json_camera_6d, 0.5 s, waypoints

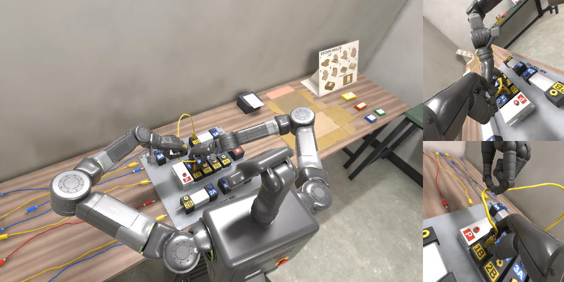R -73 112 1156, -24 75 61, -87 -44 21, 8, tips 15 34 124, 24 58 126, 6 57 125, -10 43 56, -22 42 51. L -147 71 1068, 8 58 81, -93 34 -16, 0, tips 17 -44 106, 18 -59 108, 6 -45 63, -10 -43 56, -22 -42 51. Base. Camera 1863, 10 -64 -76
{"right": {"position": [-0.073, 0.112, 1.156], "rotation": [-0.430, 0.486, -0.760, -0.872, -0.443, 0.210], "gripper": 0.008, "thumb": [0.015, 0.034, 0.124], "index": [0.024, 0.058, 0.126], "middle": [0.006, 0.057, 0.125], "ring": [-0.010, 0.043, 0.056], "little": [-0.022, 0.042, 0.051]}, "left": {"position": [-0.147, 0.071, 1.068], "rotation": [0.371, 0.735, -0.568, -0.925, 0.345, -0.159], "gripper": 0.000, "thumb": [0.017, -0.044, 0.106], "index": [0.018, -0.059, 0.108], "middle": [0.006, -0.045, 0.063], "ring": [-0.010, -0.043, 0.056], "little": [-0.022, -0.042, 0.051]}, "base": [0.000, 0.000, 0.000]}

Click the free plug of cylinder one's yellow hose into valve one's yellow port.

{"right": {"position": [-0.072, 0.121, 1.166], "rotation": [-0.432, 0.487, -0.760, -0.872, -0.441, 0.213], "gripper": 0.000, "thumb": [0.017, 0.056, 0.116], "index": [0.021, 0.045, 0.121], "middle": [0.006, 0.049, 0.121], "ring": [-0.011, 0.043, 0.055], "little": [-0.021, 0.041, 0.051]}, "left": {"position": [-0.147, 0.071, 1.068], "rotation": [0.379, 0.731, -0.568, -0.922, 0.352, -0.163], "gripper": 0.031, "thumb": [0.014, -0.013, 0.119], "index": [0.015, -0.083, 0.120], "middle": [0.006, -0.044, 0.071], "ring": [-0.010, -0.040, 0.063], "little": [-0.021, -0.039, 0.056]}, "base": [0.000, 0.000, 0.000]}
